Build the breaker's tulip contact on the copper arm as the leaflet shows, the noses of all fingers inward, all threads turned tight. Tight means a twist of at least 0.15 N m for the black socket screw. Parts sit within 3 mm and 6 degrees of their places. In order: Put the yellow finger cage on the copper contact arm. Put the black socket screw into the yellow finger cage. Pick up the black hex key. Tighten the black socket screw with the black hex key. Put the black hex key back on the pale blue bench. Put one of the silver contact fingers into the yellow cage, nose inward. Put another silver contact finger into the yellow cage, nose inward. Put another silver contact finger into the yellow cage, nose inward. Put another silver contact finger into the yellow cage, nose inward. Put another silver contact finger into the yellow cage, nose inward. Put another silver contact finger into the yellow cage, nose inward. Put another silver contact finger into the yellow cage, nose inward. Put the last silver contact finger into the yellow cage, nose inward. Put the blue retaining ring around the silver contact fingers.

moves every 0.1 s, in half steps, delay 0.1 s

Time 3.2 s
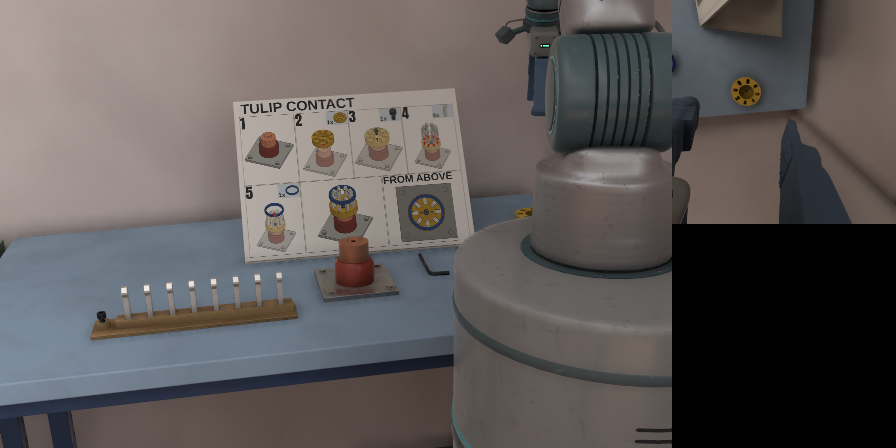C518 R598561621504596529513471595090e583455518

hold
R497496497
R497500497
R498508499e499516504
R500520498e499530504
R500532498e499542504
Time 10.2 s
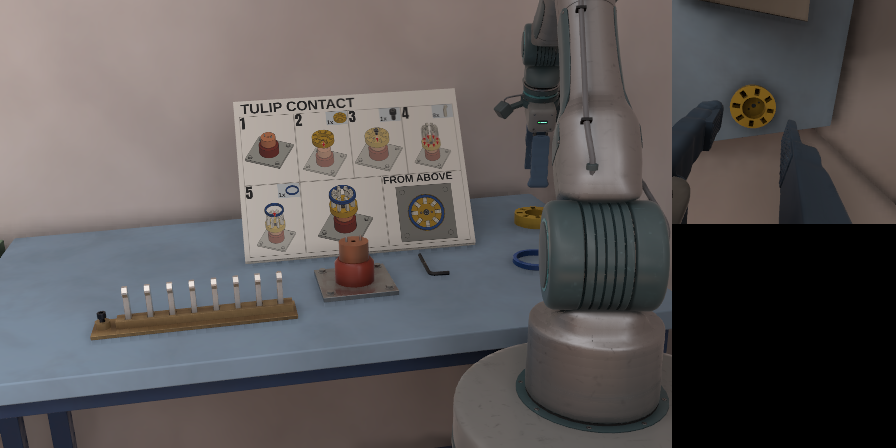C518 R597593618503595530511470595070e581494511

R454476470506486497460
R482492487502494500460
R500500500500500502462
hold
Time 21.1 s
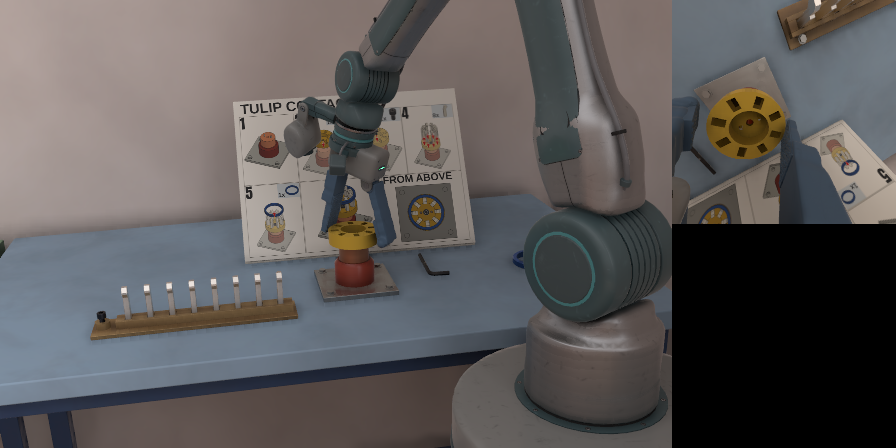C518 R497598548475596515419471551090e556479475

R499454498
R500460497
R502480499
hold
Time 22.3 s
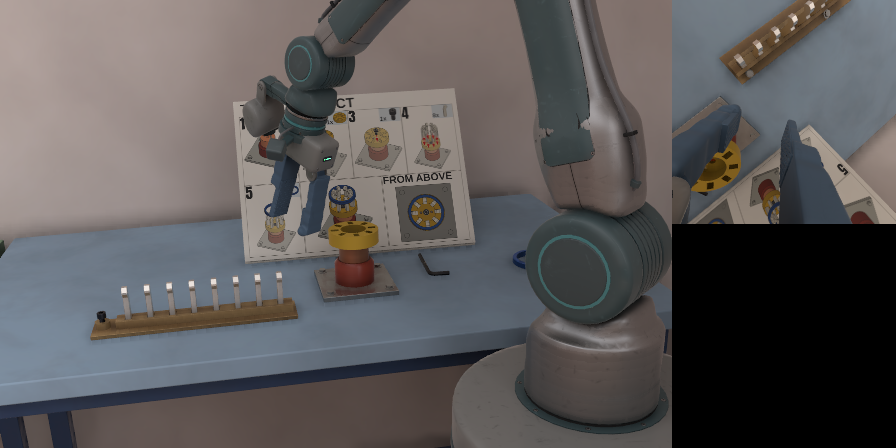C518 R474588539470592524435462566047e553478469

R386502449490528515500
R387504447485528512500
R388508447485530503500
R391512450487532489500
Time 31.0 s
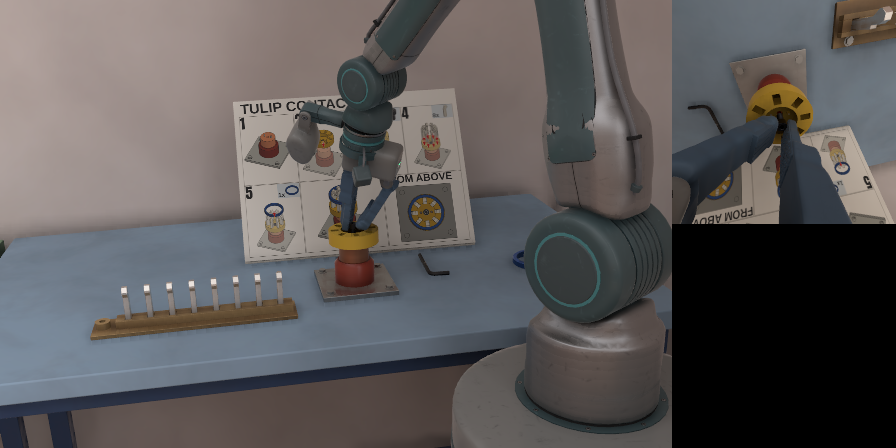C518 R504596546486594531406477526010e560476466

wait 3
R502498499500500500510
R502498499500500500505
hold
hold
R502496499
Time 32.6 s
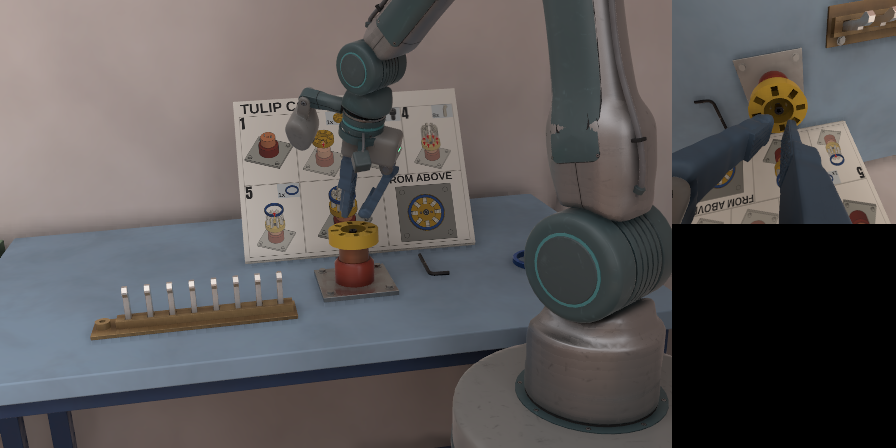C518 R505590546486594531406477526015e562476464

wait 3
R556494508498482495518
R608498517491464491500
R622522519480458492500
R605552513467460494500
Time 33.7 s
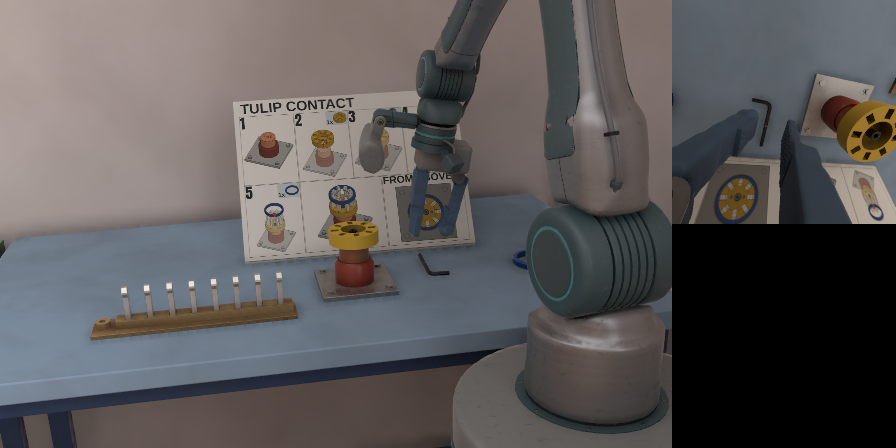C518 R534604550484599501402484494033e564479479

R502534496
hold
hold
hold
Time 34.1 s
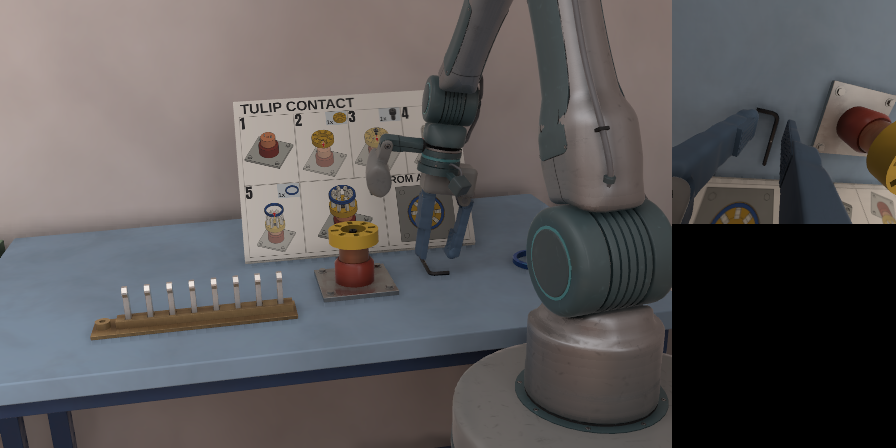C518 R535612550484599498402484493033e563481486

hold
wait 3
R504508498
R508516498
R510520498
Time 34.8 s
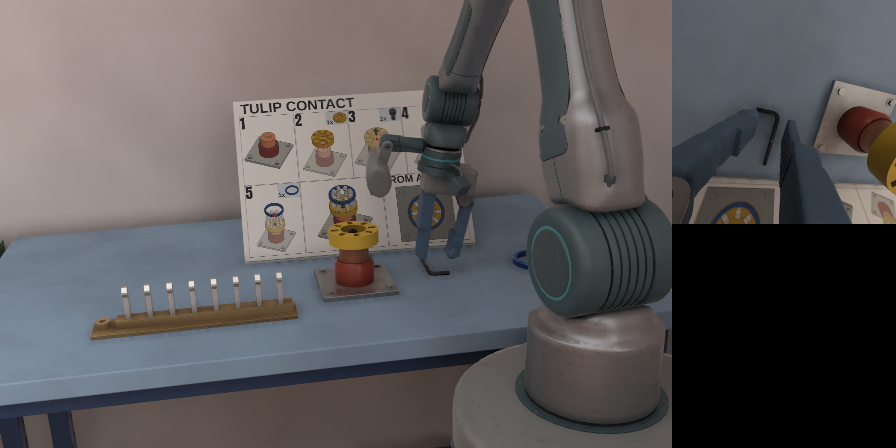C518 R536613550484599499402484493033e563481486

R508518496
R504512496
R502508498
R502508500
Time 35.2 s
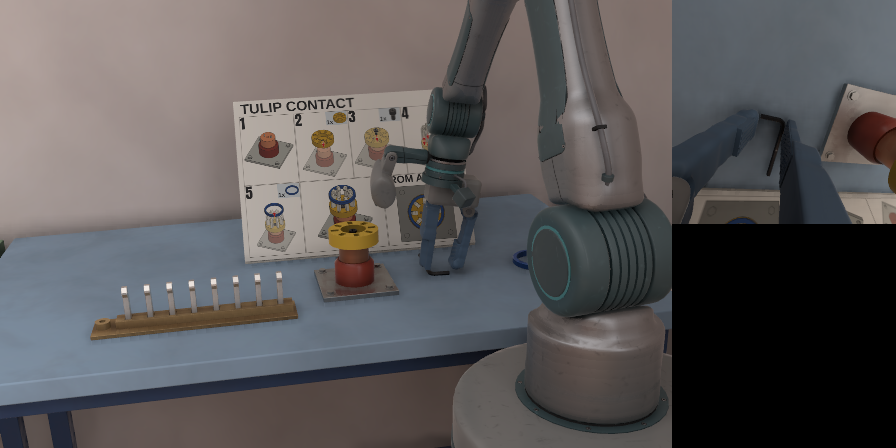C518 R537617550484599498402484493033e563482489

R500508498
R496504498
R494502498
R492502498
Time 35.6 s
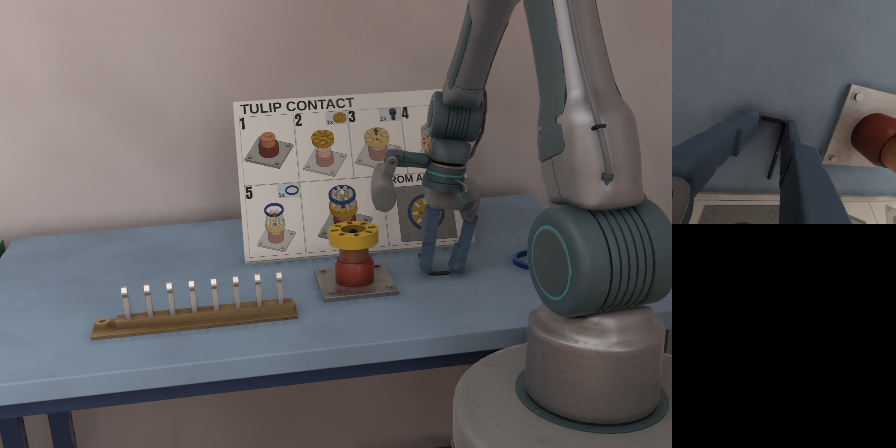C518 R537618550484599499402484493033e562483490

R492502498
hold
hold
hold
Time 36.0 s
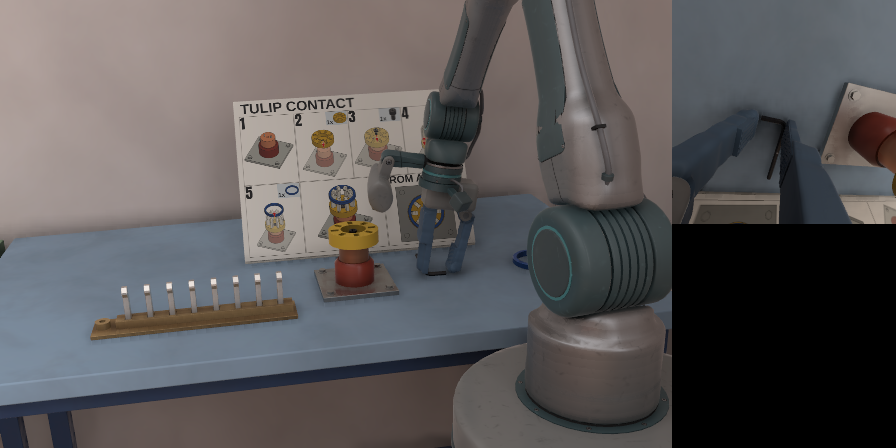C518 R536618550484599499401484493033e562483490

R498502498500498500467
hold
hold
hold
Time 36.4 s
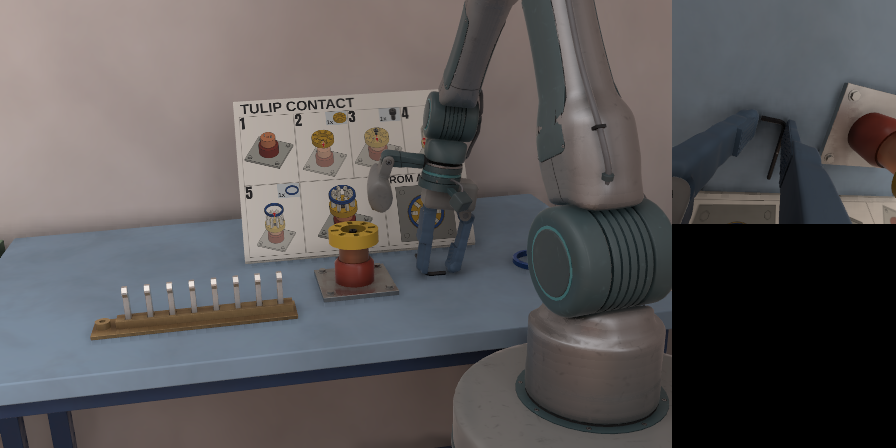C518 R536618550485599499402484492033e562483490

hold
hold
hold
hold
R500502498500500500533
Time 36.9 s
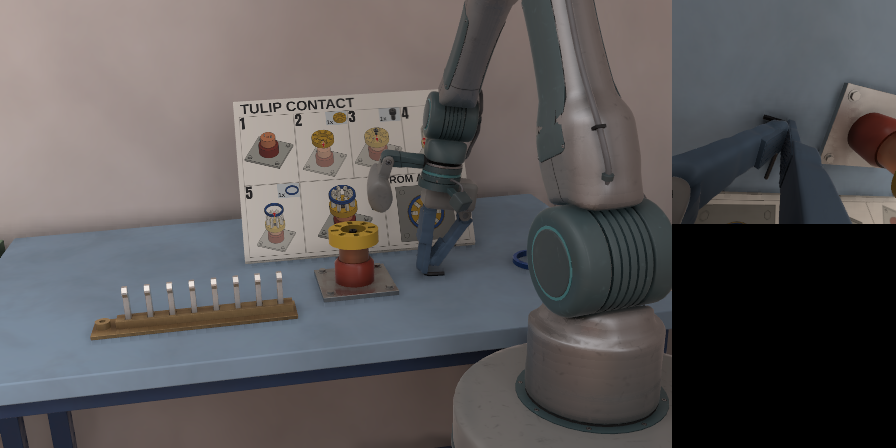C518 R536618550484599499402484492000e562483490

hold
hold
hold
hold
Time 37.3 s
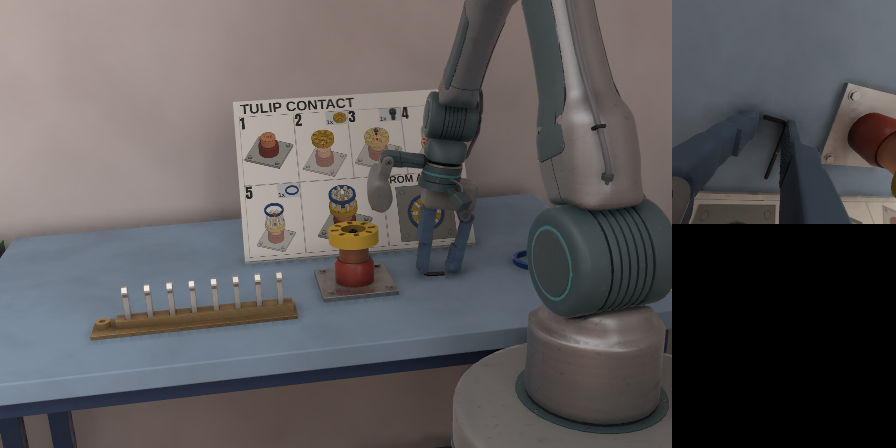C518 R536618550484599499402484492033e562483490

hold
R500498498
R500490498
R500478498
R500468498
R500464498
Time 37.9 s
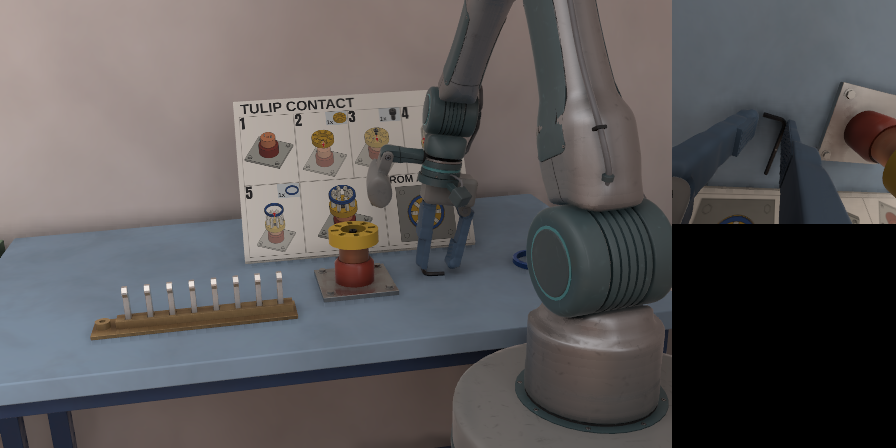C518 R535615550485599499402484492033e563482487

R502464498
R502472498
hold
hold
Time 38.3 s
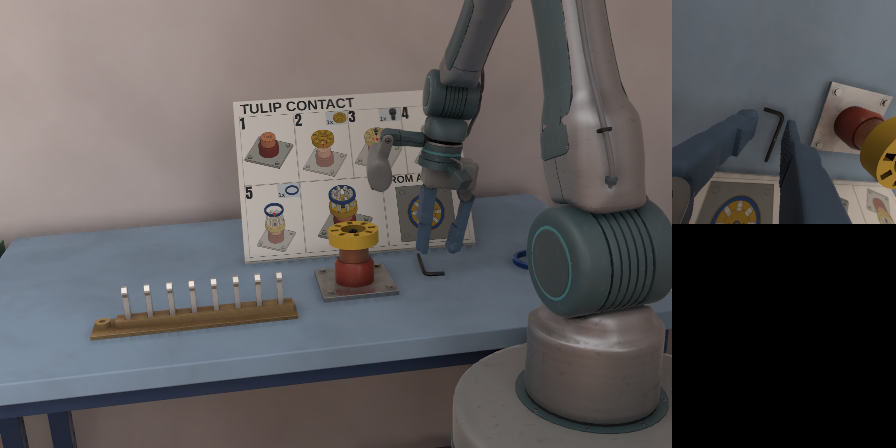C518 R536609550485599499402485492033e564480484

hold
hold
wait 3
R500512498500504500500
R498524498500506500500
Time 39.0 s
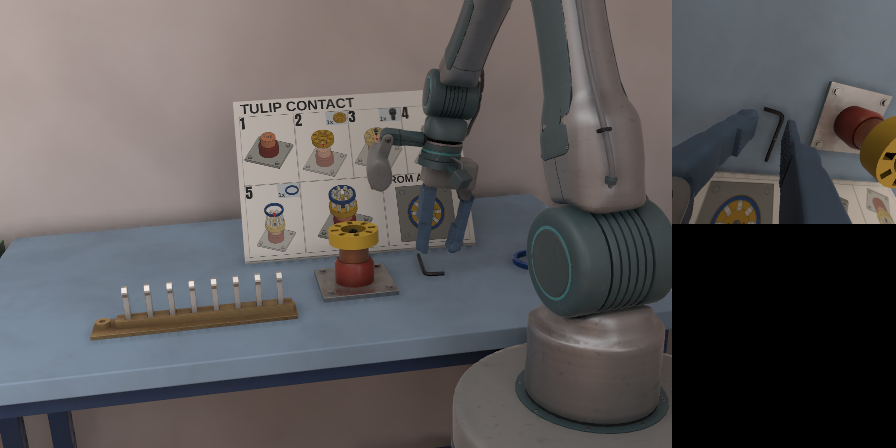C518 R536610550485599499402484492033e564480484

R498530498500508500500
R498530498500508500500
R500522498
R500512498
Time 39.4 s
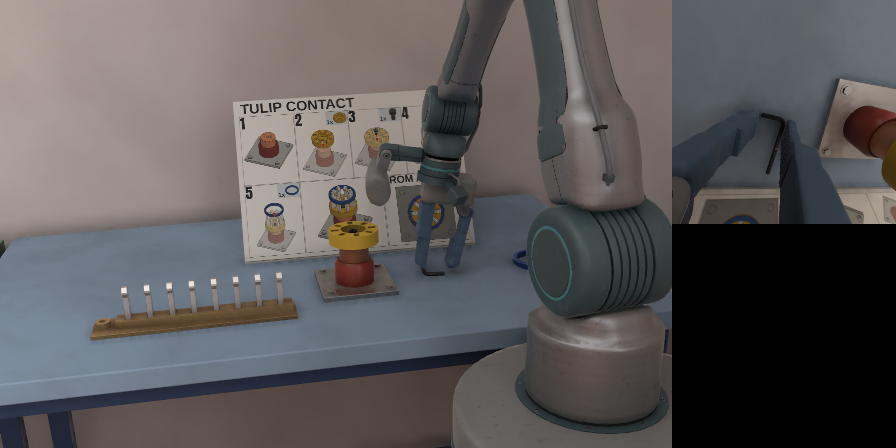C518 R535617550485599499401485498033e562482488

R500506498
R500506498
R498504498
R496502498
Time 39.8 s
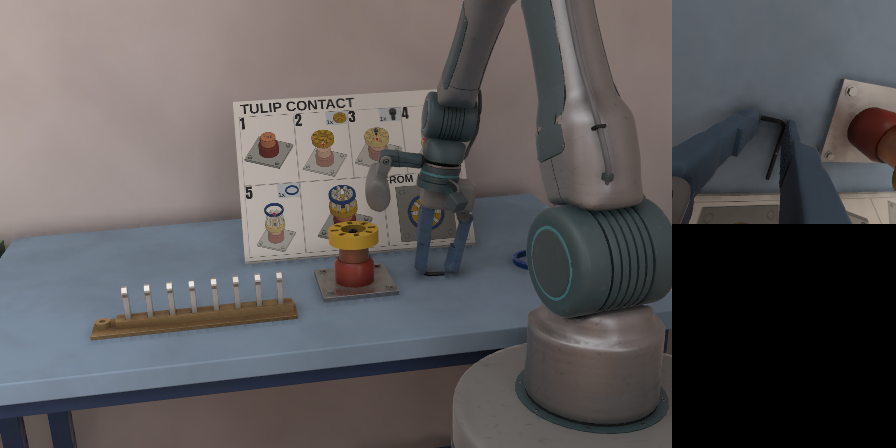C518 R535618550485599499401484498033e562483490

R494502498
R492502498
hold
hold
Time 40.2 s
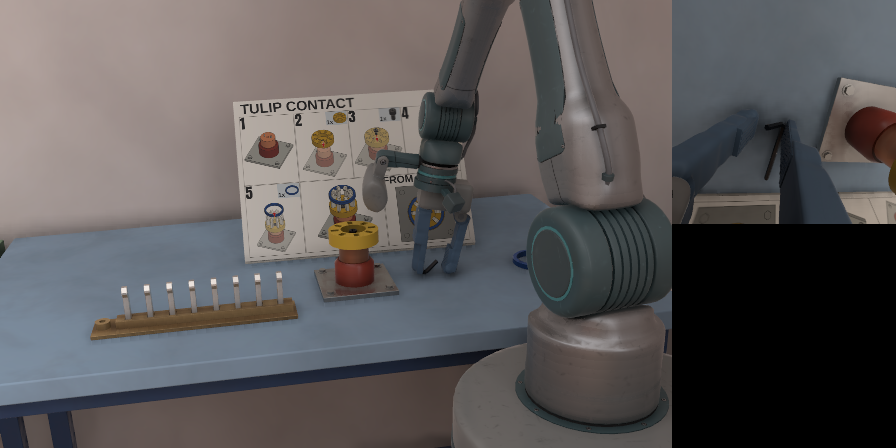C518 R534619550485599499401485498033e561483490

hold
hold
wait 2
R500498498500500500467
hold
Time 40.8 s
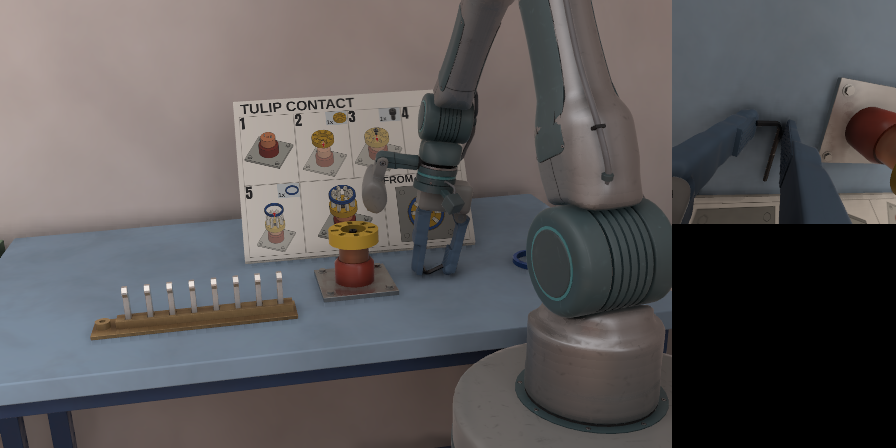C518 R534619550485599499401485498033e561483490

hold
hold
hold
hold
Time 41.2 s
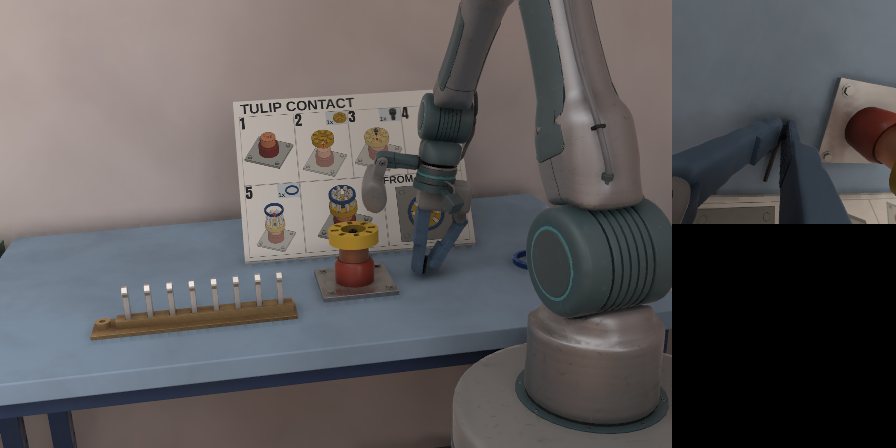C518 R533619550485599499401485498005e561483490

hold
hold
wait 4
R500462498
R500426498
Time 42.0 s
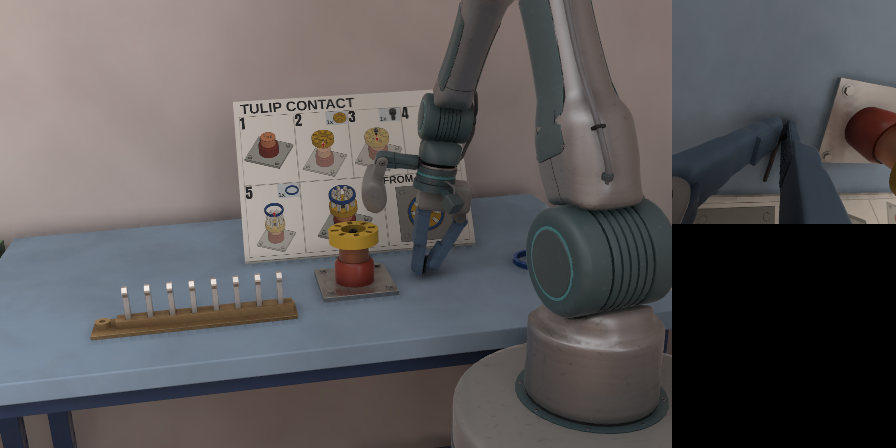C518 R533618550485599499401485498005e561483490

R500410496
R498416494
R490420486500502496500
R477426469500504490500
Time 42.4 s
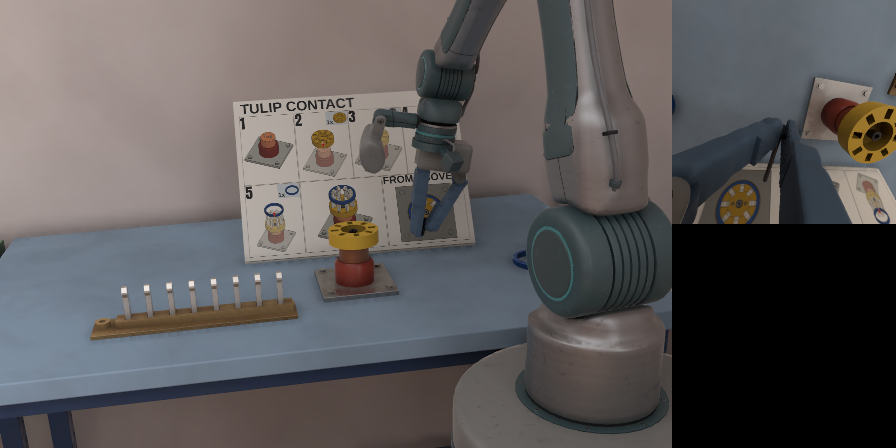C518 R533600549485599500401485498005e564478478

R454436444499508482500
R437446420499510480500
R426458407497512484500
R423468402494512492500
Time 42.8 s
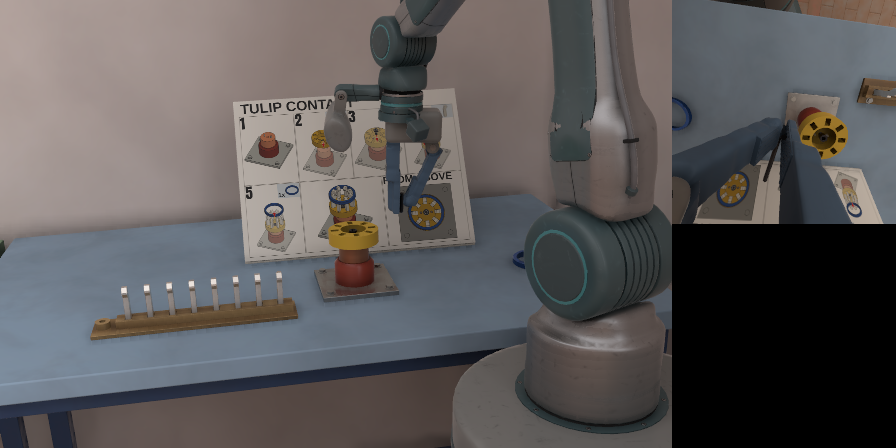C518 R522587536498600501400498504005e565476465

R425478407478512502500
R430486410461512508500
R436494417443510510500
R441496425437510511500
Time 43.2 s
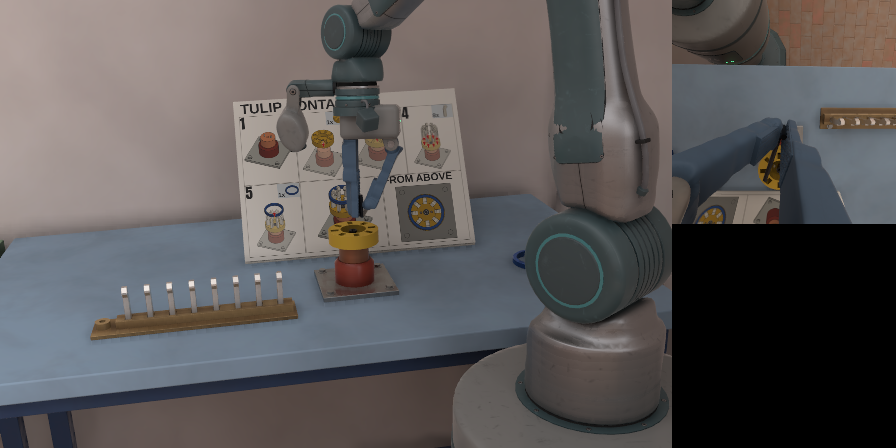C518 R506583516498598482401500514005e563475462

R461508457453506509500
R484524491472504505500
R499534514
R505536526
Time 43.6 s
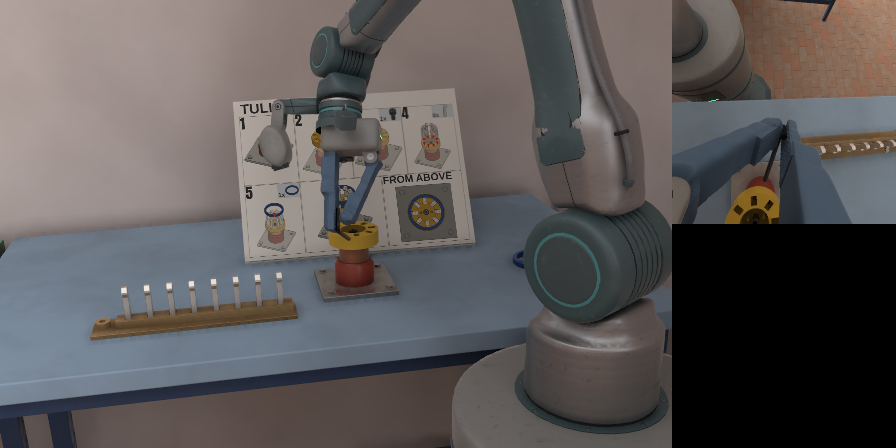C518 R499586510492588454402501518005e554479474

R506522523500500502500
R505506517
R505492513504500499500
R504486511510500498500
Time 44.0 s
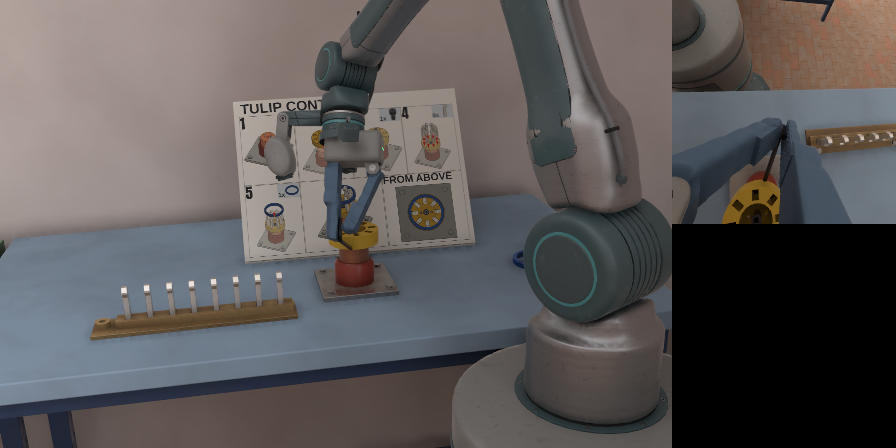C518 R500590514492588453402500518005e552481480

R506480519516500497500
R507476527520500498500
R506474533524500497500
R507474539526500495500
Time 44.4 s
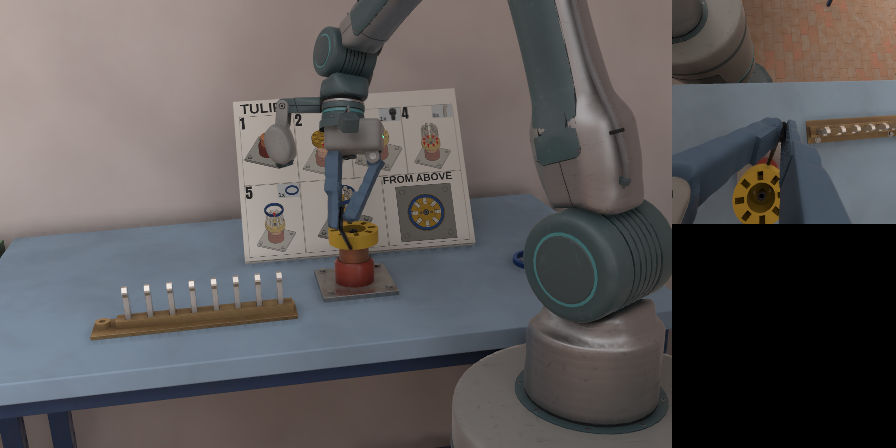C518 R500586518493592462402500518005e553480477

R511476545528498495500
R511480549529498494500
R509484549530500496500
R508488545528500497500
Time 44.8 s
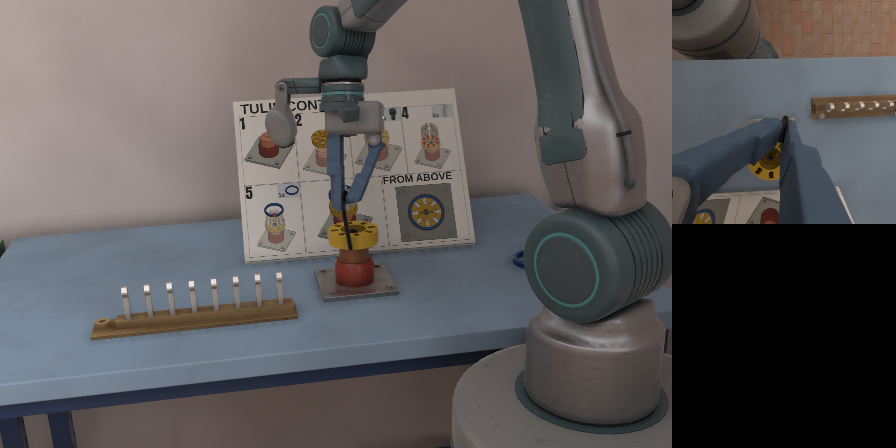C518 R502582528497598480402500517005e556478473

R510492541526500495500
R509496535522500496500
R507498527518500497500
R505496517514500497500
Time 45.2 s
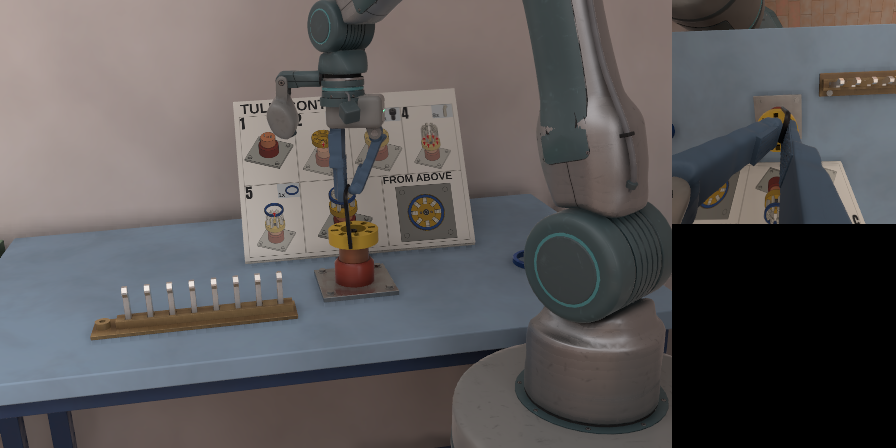C518 R503581536499600495402500518005e557478471

R503488506
R501478496
R501472492
R503472493
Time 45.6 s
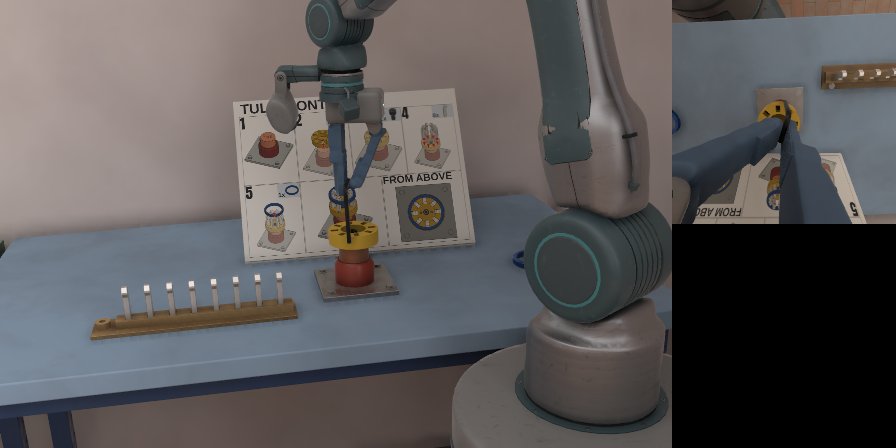C518 R503579537500600500402500518005e558477469

R504480497
hold
R502498498
hold
R502498502
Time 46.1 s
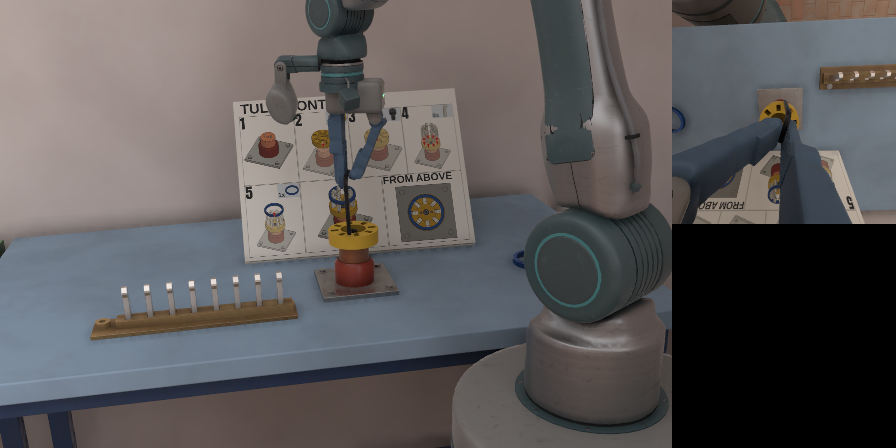C518 R504576537500600500402500518005e559477468

R506498521498500502500
R510498541495500505500
R511498551493500505500
R509500547494500503500
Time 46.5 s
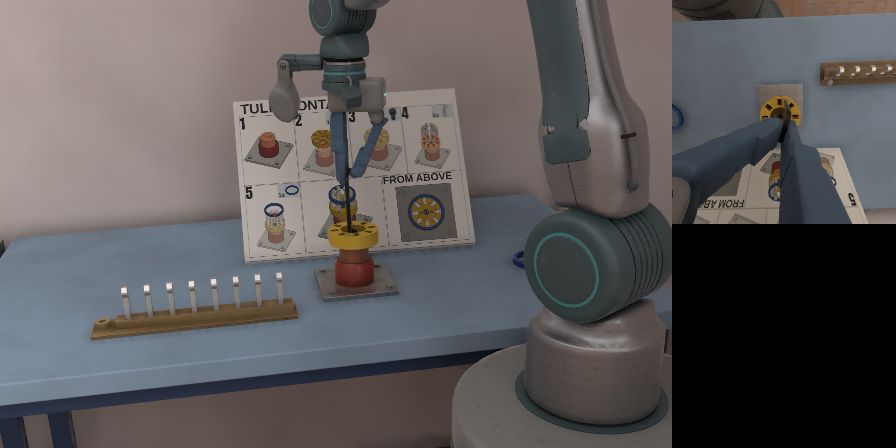C518 R504576542499600498402499518005e558477471

R508504529
R504506509500500502500
R502504500
hold
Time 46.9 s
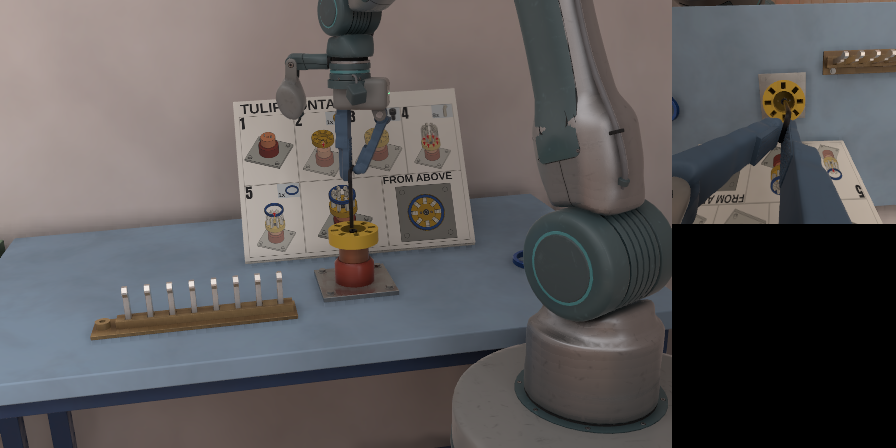C518 R506577549497600495402498518005e556479476

hold
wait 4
R504496499
R506498499
hold
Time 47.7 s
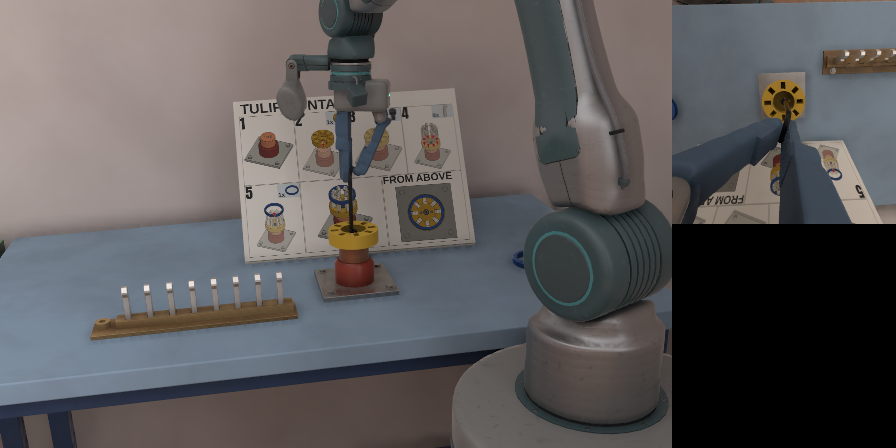C518 R506577549497600495402497518005e556479477

hold
R502498500
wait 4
R502498498
hold
hold
hold
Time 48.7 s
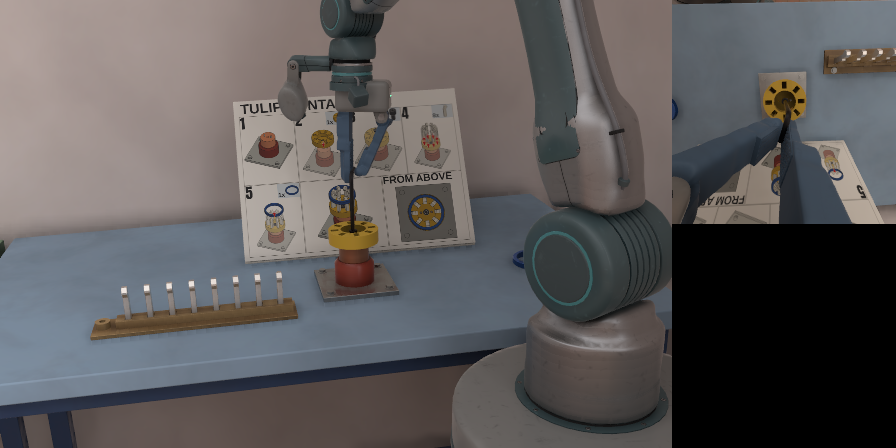C518 R506578549497600495402498518005e556479477

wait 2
R502498498
R502500498
hold
R502500498
R502502498
R502504498
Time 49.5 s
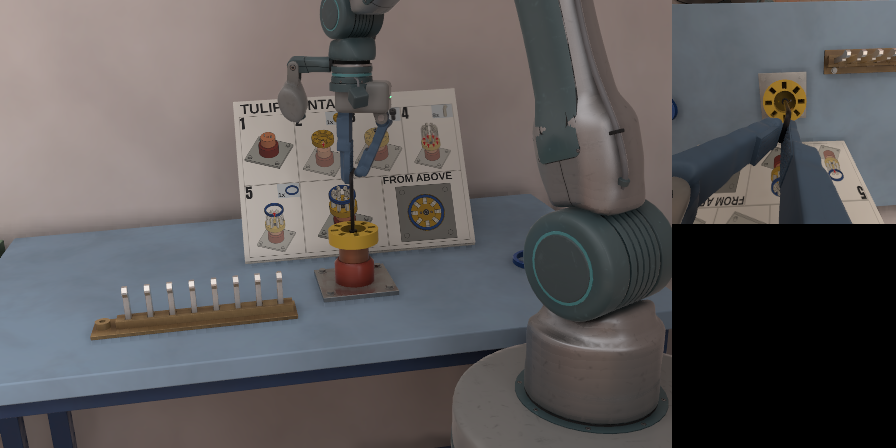C518 R506578549497600495402498518005e556479477

hold
R502500498
R502500498
hold
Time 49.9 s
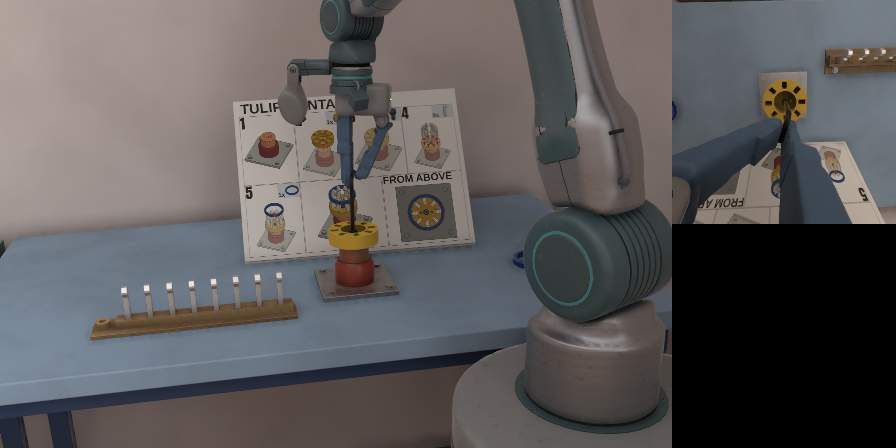C518 R506579549497600495402498518005e556479477

hold
R502498498500500500540
R502498498500500500540
R502498498500500500540
R502498500500500500540
R502498500500500500540
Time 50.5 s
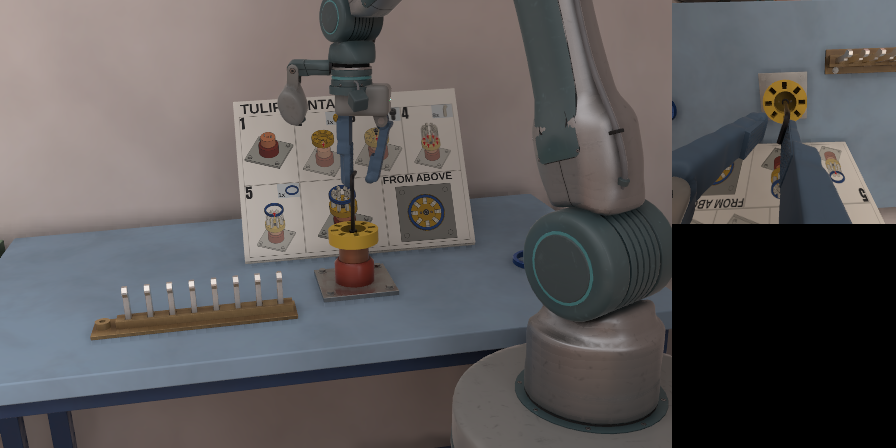C518 R506579549497600495402498518035e556479477

R502498500500500500540
R502498498500500500528
hold
hold
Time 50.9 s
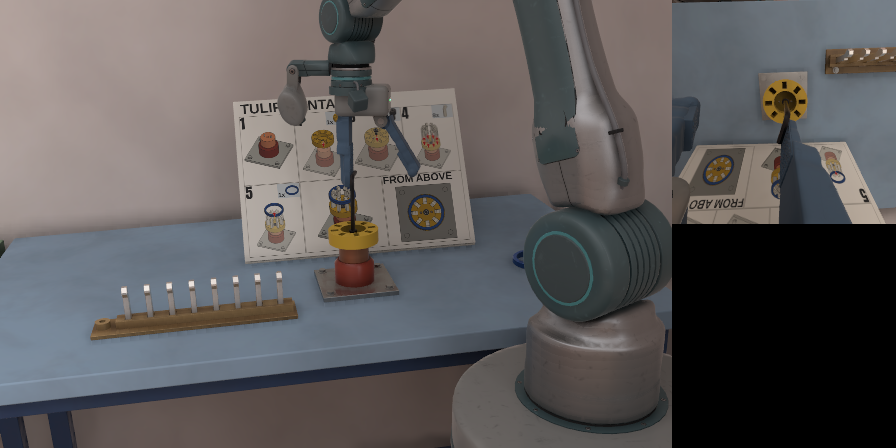C518 R506579549497600495402498518090e556479477

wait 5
R504496499
hold
hold
hold
R509494504506498497500
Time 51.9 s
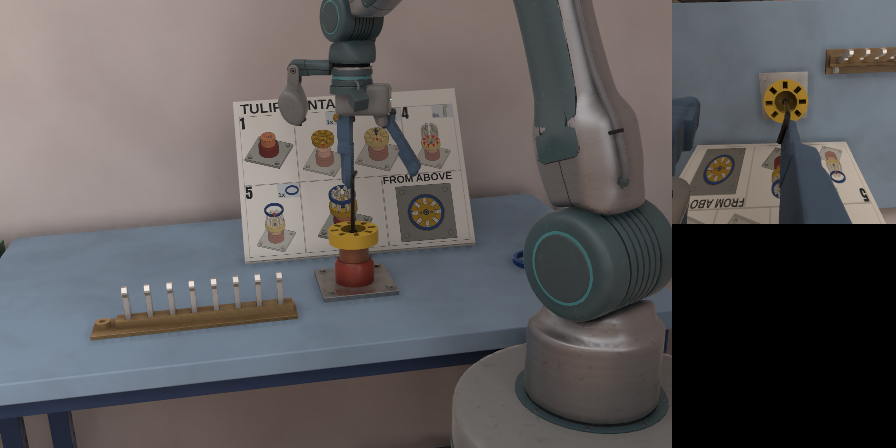C518 R506579549497600495402498518090e556479477

R518492509509498496500
R526494497508496497500
R531498482504496497500
R529498465502494500500
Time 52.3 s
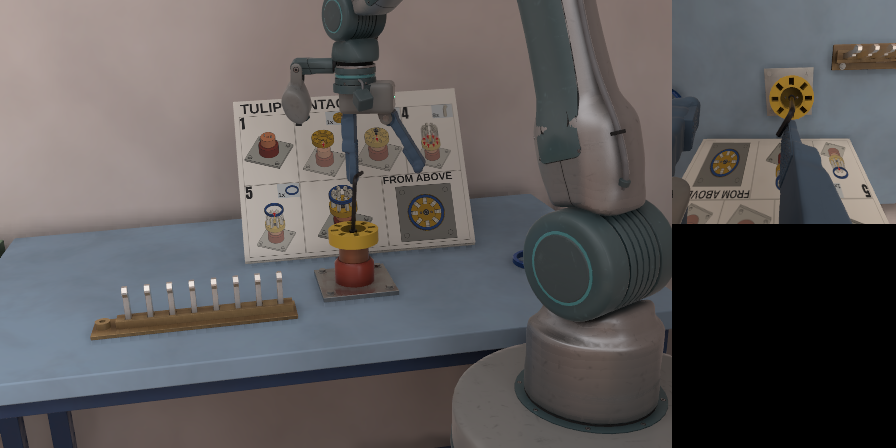C518 R509579550499600500401500516090e557478475

R520498450500492500500
R504496443500492500500
R489498443500494500500
R473498455498494500500
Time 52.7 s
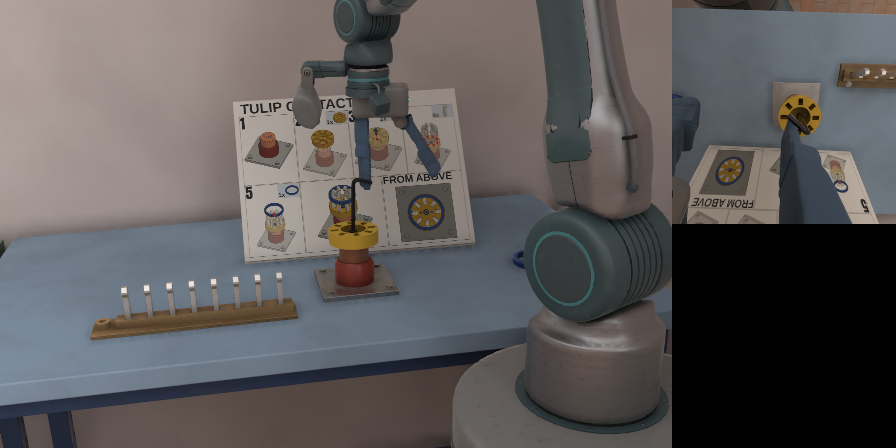C518 R513578541500600501401500511090e562476467

R463498472498492500500
R459500496498492500500
R461498515500492500500
R470498536500494500500
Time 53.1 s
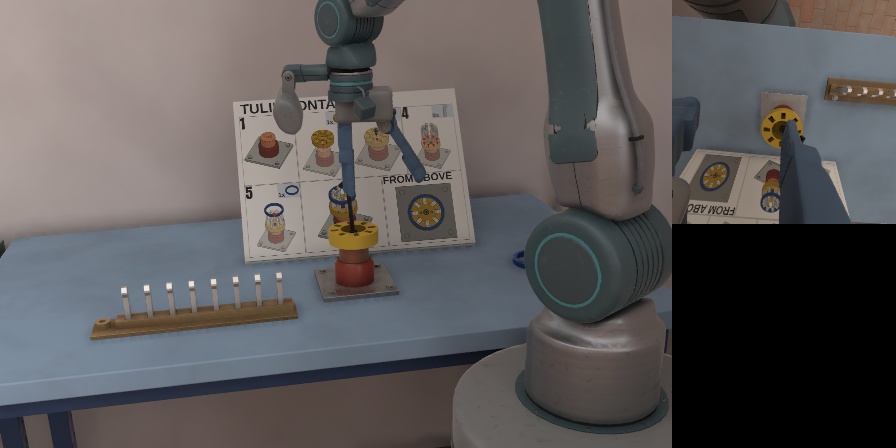C518 R505579535500600500400500505090e560476466

R480498549500494500500
R498498556500492502500
R515498552500492502500
R532496538500494502500
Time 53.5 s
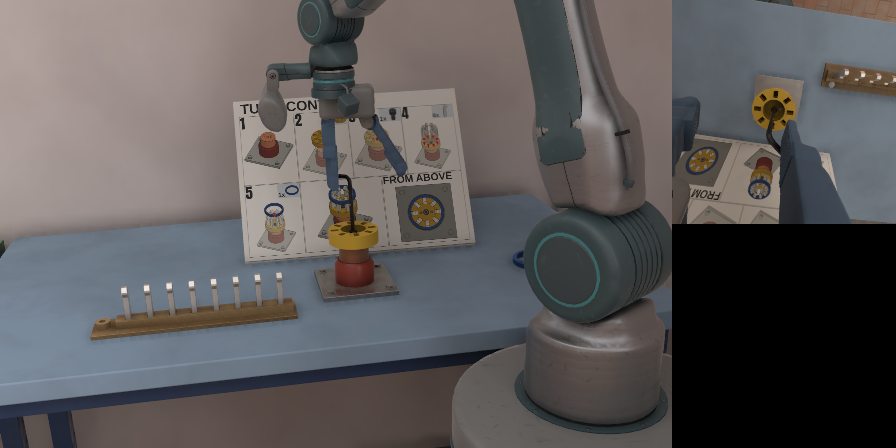C518 R501579544500600500400500500090e555479474

R542496522502494500500
R544496501502492500500
R543498479500492500500
R534498460500494500500
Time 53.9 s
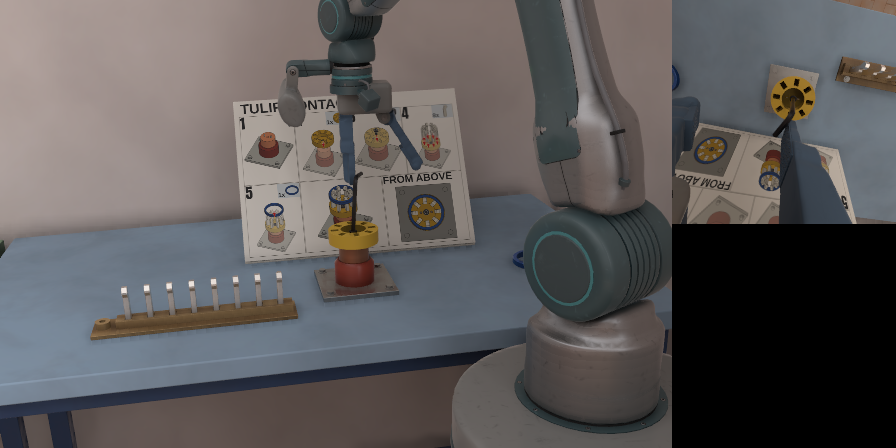C518 R508579550500600500400500494090e557479475

R523498447502494500500
R504498442500492498500
R489498445500492498500
R472500461500492500500
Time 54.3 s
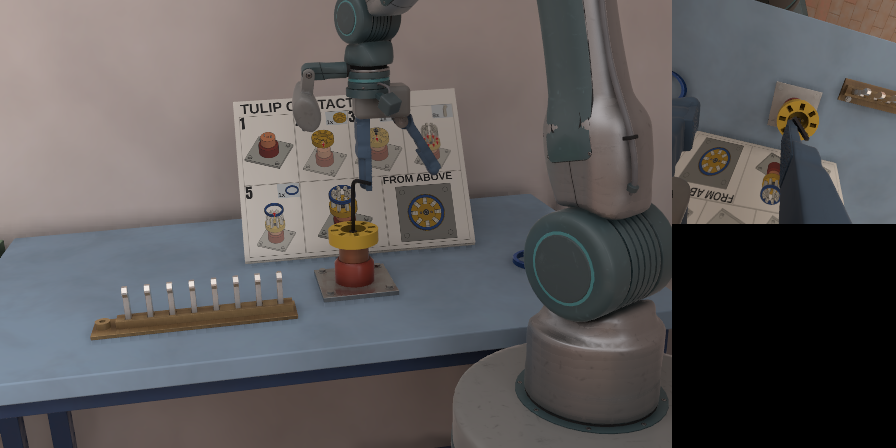C518 R513579540500600500401500489090e562476467

R462498477500494500500
R460498501498494500500
R461498521498492502500
R469498540500492502500
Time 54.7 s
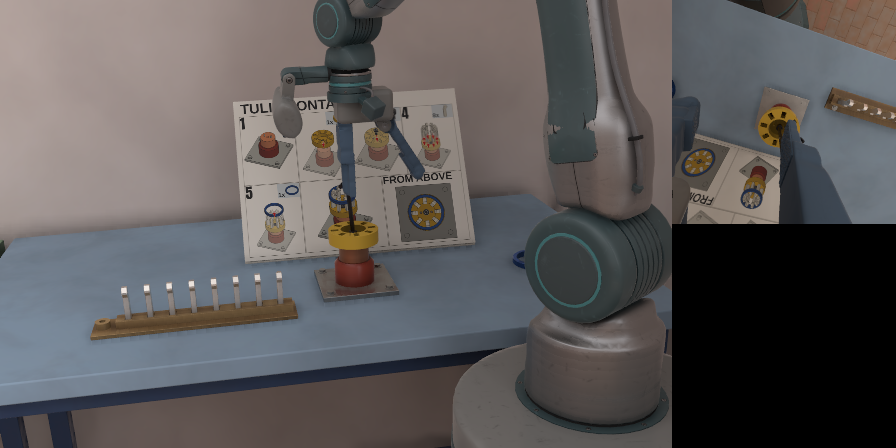C518 R505579535501600500401501484090e560476467

R481498551500492500500
R500498555500494500500
R516498550500494502500
R532496533502492502500
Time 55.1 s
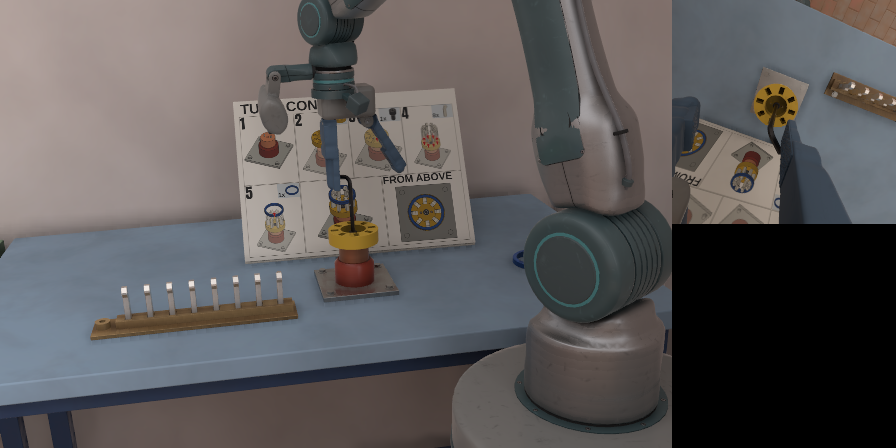C518 R501579546501600499402500478090e554479475

R542496516502492500500
R545498493502494500500
R544498474500494500500
R535498456500492500500
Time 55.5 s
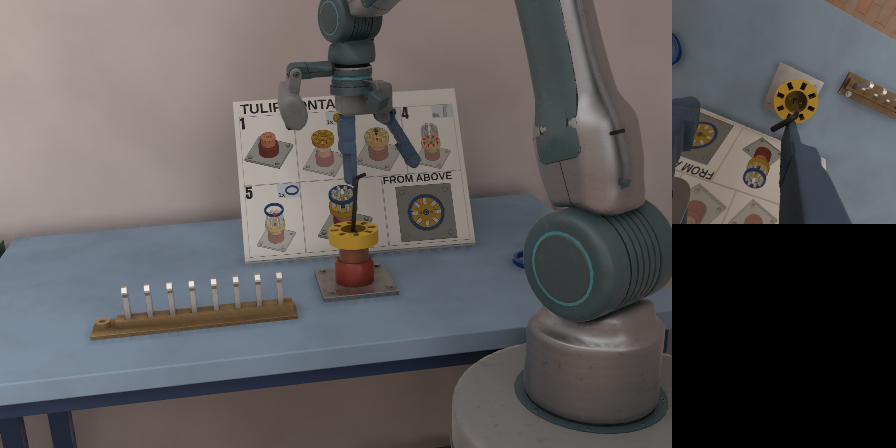C518 R508579550499600500404499473090e557479475

R522498446501492498500
R505498443501494498500
R489498450500494500500
R471498465500492500500
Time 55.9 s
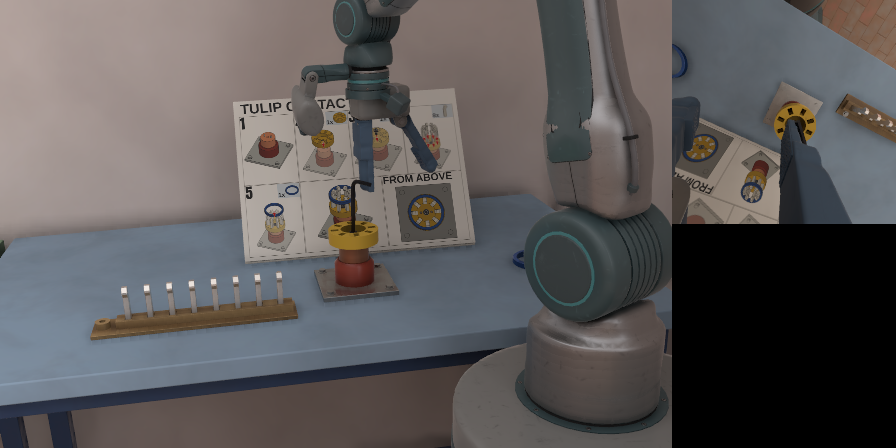C518 R513579539500600500405500468090e562476467

R461498484500492500500
R457500508498494499500
R458498527497494501500
R469498541499492502500
